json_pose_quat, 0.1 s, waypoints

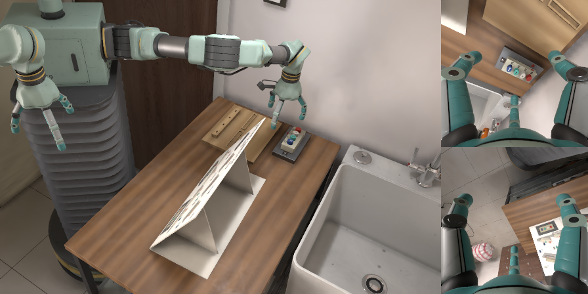R 383 22 1175, 0 0 -100, 0 100 0, 142, tips 0 -82 147, 71 41 147, -71 41 147. L 180 722 1011, 2 -1 -100, -93 -36 -2, 121, tips 0 70 147, 59 -34 148, -59 -34 147. Base. Camera 1175 326 1853, -71 13 -70, 13 99 6
{"right": {"position": [0.383, 0.022, 1.175], "rotation": [0.002, -0.001, -1.000, 0.000], "gripper": 0.142, "thumb": [0.000, -0.082, 0.147], "index": [0.071, 0.041, 0.147], "middle": [-0.071, 0.041, 0.147]}, "left": {"position": [0.180, 0.722, 1.011], "rotation": [0.003, -0.825, 0.565, -0.012], "gripper": 0.121, "thumb": [0.000, 0.070, 0.147], "index": [0.059, -0.034, 0.148], "middle": [-0.059, -0.034, 0.147]}, "base": [0.000, 0.000, 0.000]}

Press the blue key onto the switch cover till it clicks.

{"right": {"rotation": [0.001, -0.001, -1.000, 0.000]}, "left": {"position": [0.166, 0.697, 1.035], "rotation": [0.001, -0.825, 0.565, -0.011], "gripper": 0.142, "thumb": [0.000, 0.081, 0.147], "index": [0.071, -0.041, 0.147], "middle": [-0.071, -0.041, 0.146]}}
